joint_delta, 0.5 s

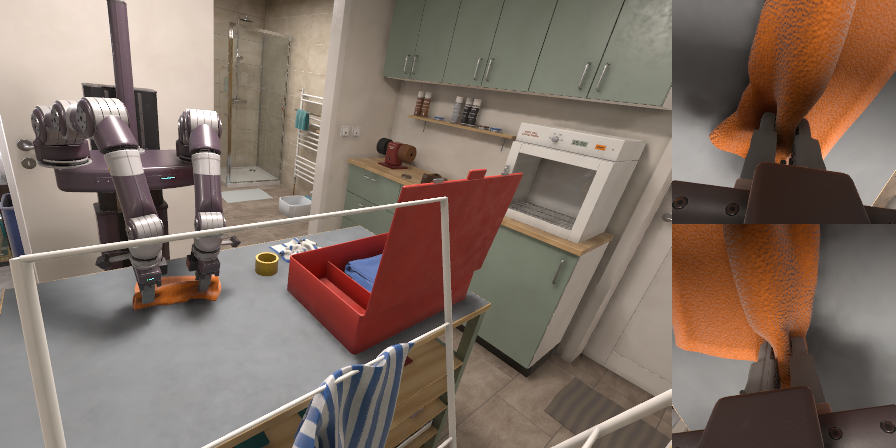R joints -15 75 -8 85 5 41 -79, 465 -70 874, -24 0 -97, 97 -1 -24, 15. L joints -14 76 -5 79 6 47 -81, 470 72 873, -29 -1 -96, -96 0 29, 17. Torso joints 820. Base. Camera 1333 -204 1462, -70 61 -38, 61 78 13

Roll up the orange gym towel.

R489387524631483387522497 L487378529641485380522498 B500500500
